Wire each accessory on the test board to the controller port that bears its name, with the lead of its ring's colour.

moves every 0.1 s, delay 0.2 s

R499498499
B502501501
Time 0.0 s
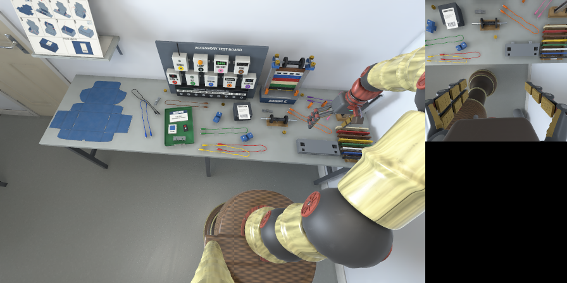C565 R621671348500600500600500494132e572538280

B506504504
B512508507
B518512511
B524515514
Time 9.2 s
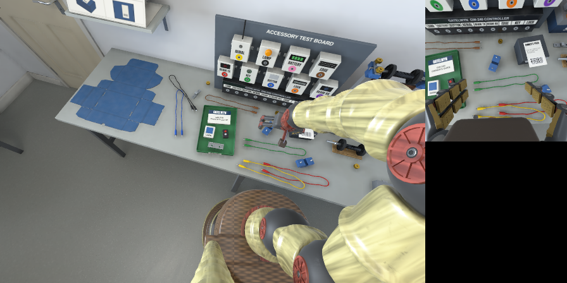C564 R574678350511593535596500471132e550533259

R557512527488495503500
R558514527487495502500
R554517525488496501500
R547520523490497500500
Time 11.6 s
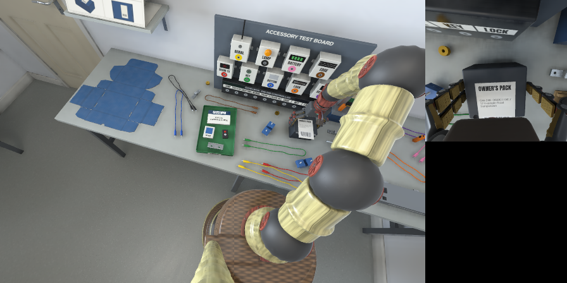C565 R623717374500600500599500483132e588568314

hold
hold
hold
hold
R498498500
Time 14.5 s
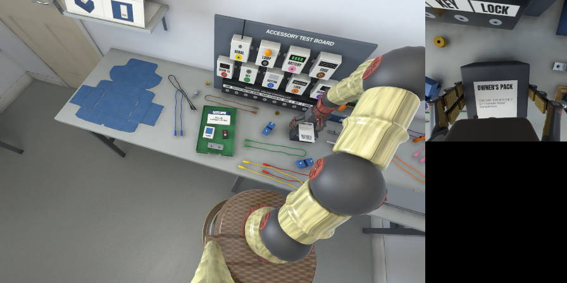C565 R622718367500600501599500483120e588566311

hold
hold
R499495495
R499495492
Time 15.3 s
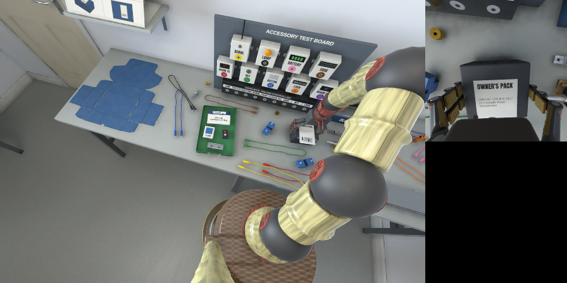C565 R622719363500600500599500483120e588565309

hold
hold
R500493499500500500512
hold
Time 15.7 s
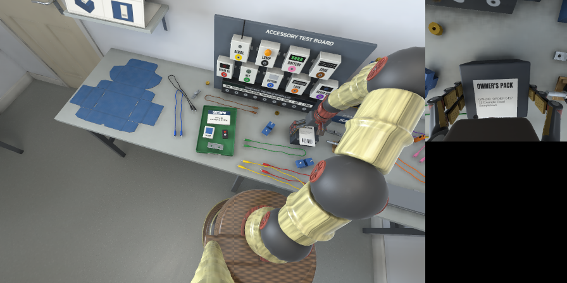C565 R622719362500600500599500483120e588564309

hold
R500494500
hold
hold
R499497500
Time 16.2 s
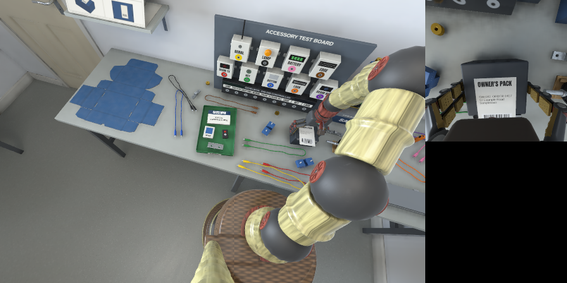C565 R622717362500600500599500483131e588564309

R499488499
R499478499
R499467499
R499463498
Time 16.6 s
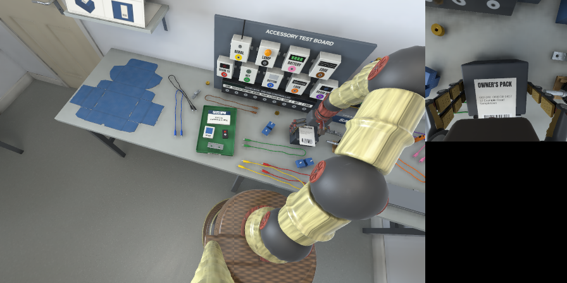C565 R622717362500600500599500483132e587563308

R499466499
R499474499
R499486500
hold
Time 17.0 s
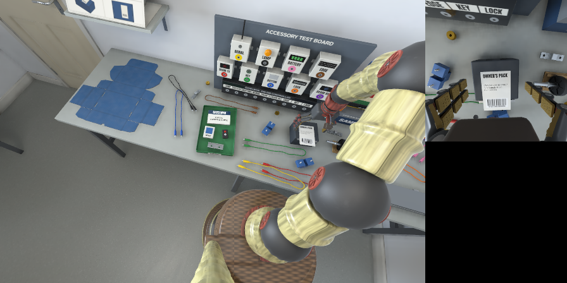C565 R622703362500600501599500483132e584555303

R499499499
hold
hold
hold
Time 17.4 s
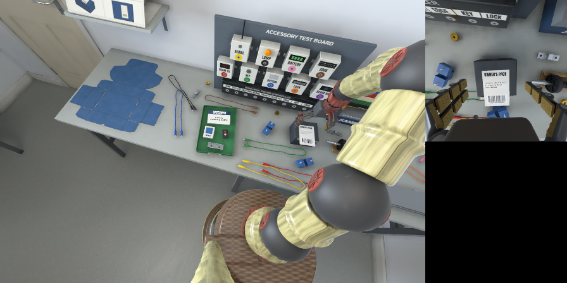C565 R622700363500600500599500483132e583554302

hold
hold
R499498499
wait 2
R492495497501496500460
R483492496501492500460
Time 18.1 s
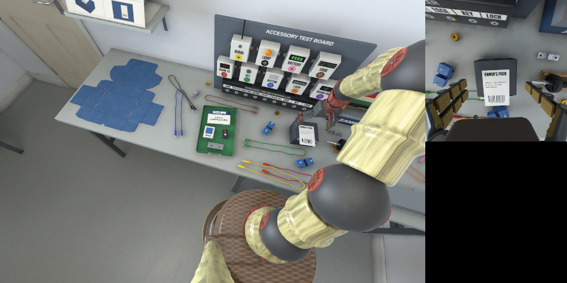C565 R622700362500600500599500483132e583554301

R473490495502487499460
R466489494502482499500
R459489493503478500460
R454490493503476501460
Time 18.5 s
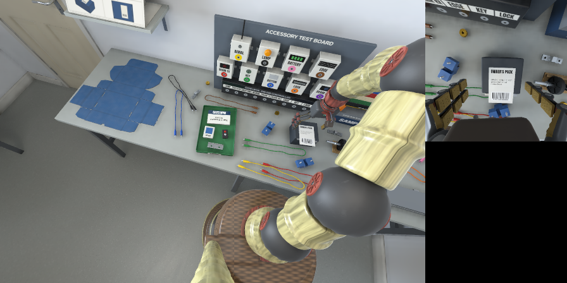C565 R616697361501600502600500494130e579551299

R451492491503476502460
R450494491503475502460
R450496491503475502460
R450498492503475502460
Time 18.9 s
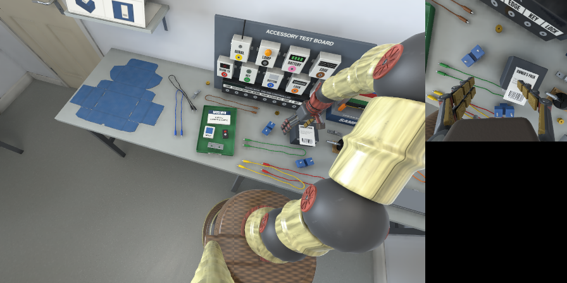C565 R598694359499600506596499527099e569545293

R450500491502475503460
R451502492502475503460
R452505492502475504460
R453508492502474504500
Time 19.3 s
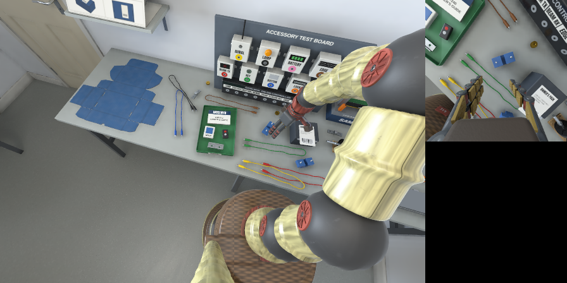C565 R578693356495600508580499560062e561542289

R455512492502475504500
R458516492502476504500
R463519493502478504500
R470519494501480504500
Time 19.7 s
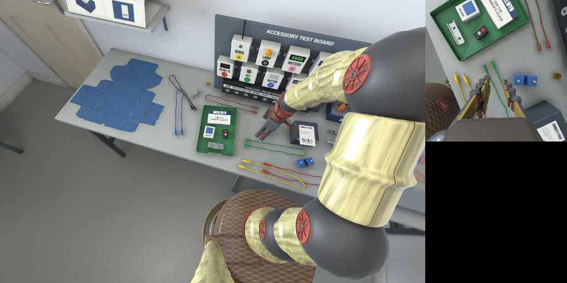C565 R558697353489599508554499584026e555543289

R478516495501485503500
R485511497501490502500
R492505498
R498501499500498501500
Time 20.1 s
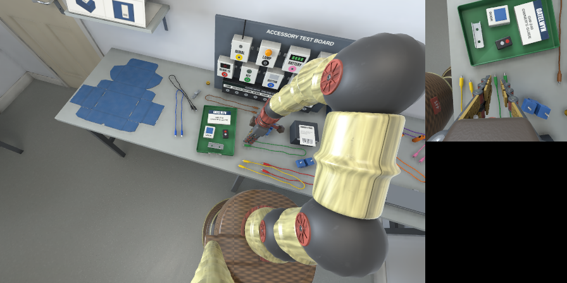C565 R546704351483598505530500595022e552547293

hold
hold
hold
R501498499
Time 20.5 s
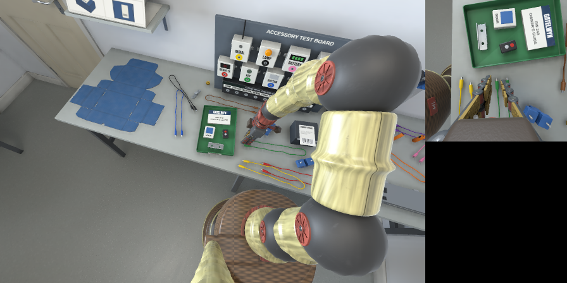C565 R543707351482598504523500597022e551549294

R502498499
R503498500
hold
hold
hold
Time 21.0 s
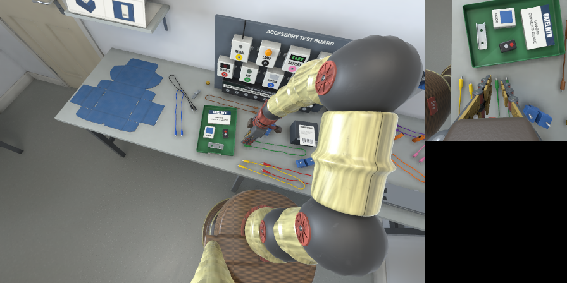C565 R543707351482598505523500597022e552549294

R504505498
R509511497500499500500
R513518497500498500500
R515522497500498500500
R512524497
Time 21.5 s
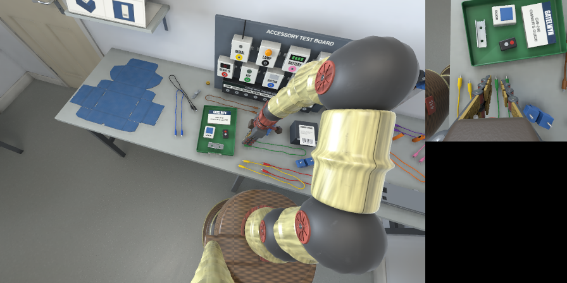C565 R545708351482598504523500597022e553550296

R507521498501499500500
R503517499
R502513499
R501507499500500500500
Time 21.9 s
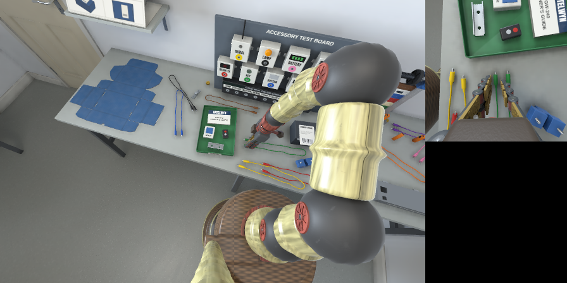C565 R549719350481598504520500598022e555557302

hold
hold
R500503498500500500478
hold
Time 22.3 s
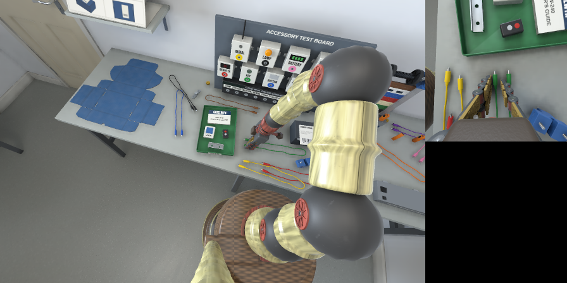C565 R550722350482598504520500598022e556559304

hold
hold
hold
R501502501
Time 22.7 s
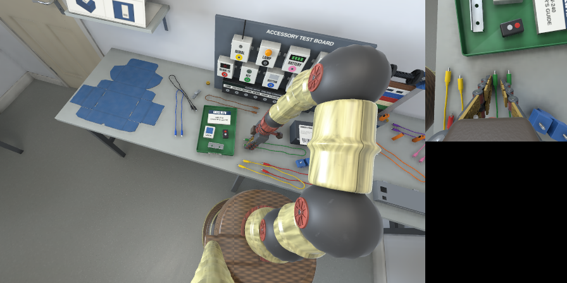C565 R550722350482598503520501598021e556559305

hold
hold
hold
hold
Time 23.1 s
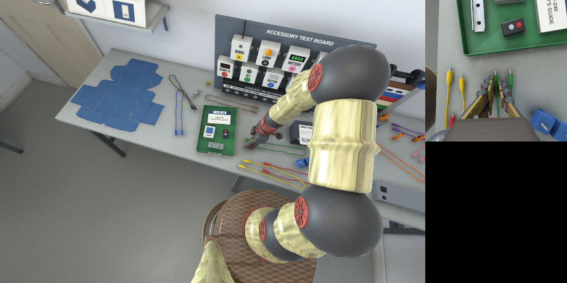C564 R550722350482598503521501598011e556559305

R501491501
R501478501
R501461500501501501500
R500449499501503501500
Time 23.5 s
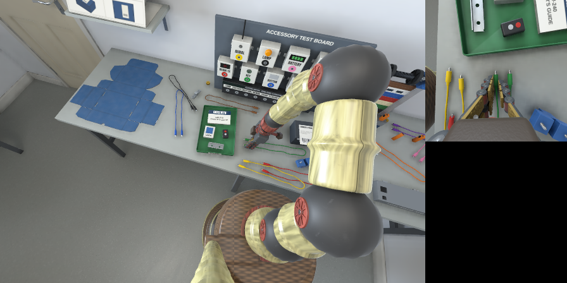C565 R550721350482598503520501598010e556559304

R499440500500505501500
R499434501499507501500
R499432503499508501500
R500431503499509501500
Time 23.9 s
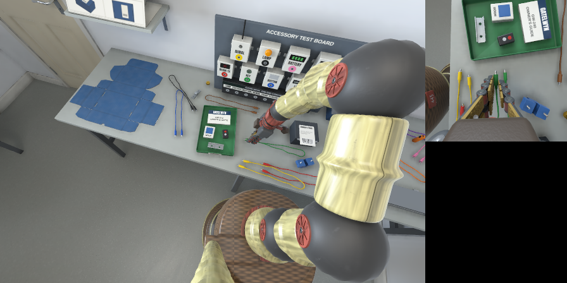C565 R550703350481598506524499597010e554547290

R500431503499509502500
R500431503500510502500
R499431504500510502500
R499430504500510502500
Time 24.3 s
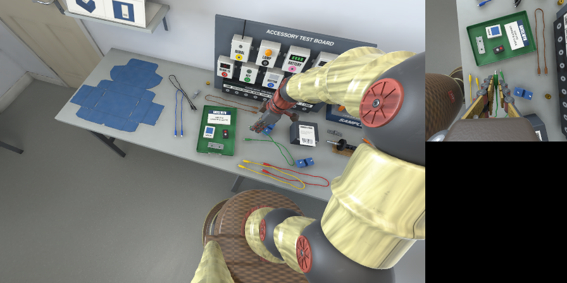C565 R549675352480598508536499593010e551535271

R498430505501510503500
R498431506501510503500
R498431506501509504500
R498431507502509504500
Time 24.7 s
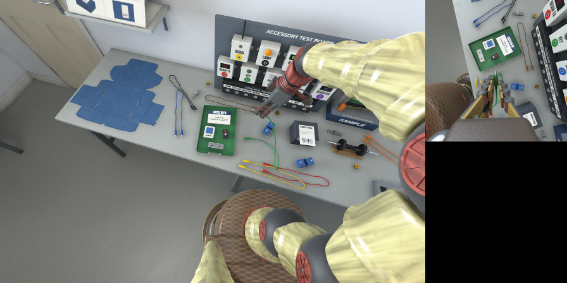C565 R549647354479597513550499587010e549529254

R498431508502510504500
R497431508503510504500
R497431508504510505500
R497432508504510505500
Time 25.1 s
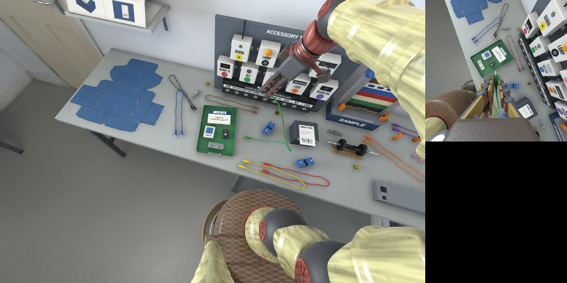C565 R547619357477595519561499579010e547527244

R496431509504510505500
R496432510505509505500
R496432510505509505500
R497432509506510506500
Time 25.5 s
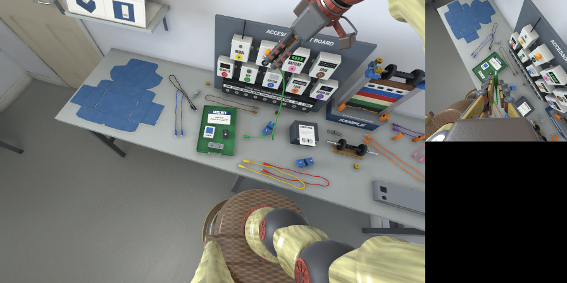C564 R546594361474593527571499571010e546526239

R502432507506512505500
R509434504507513505500
R519440498506514504500
R528448493505515503500
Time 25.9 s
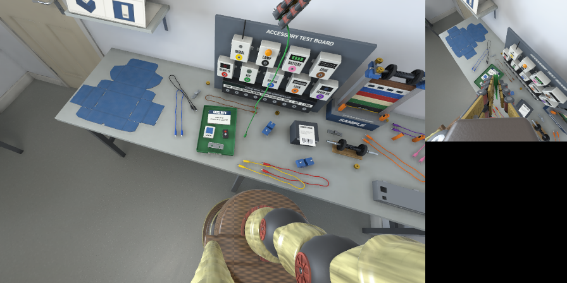C565 R545563365473588539582500558010e546525237

R537459487504516502500
R543471483503516501500
R547485479502515500500
R549495477501514499500
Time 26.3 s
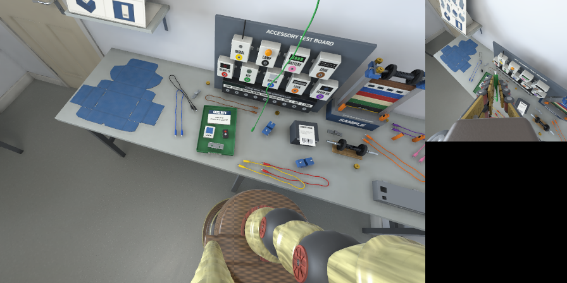C565 R553543364477584549591500542010e545524235

R549500476500513499500
R548500476499513499500
R548500476499513499500
R549500476499513499500
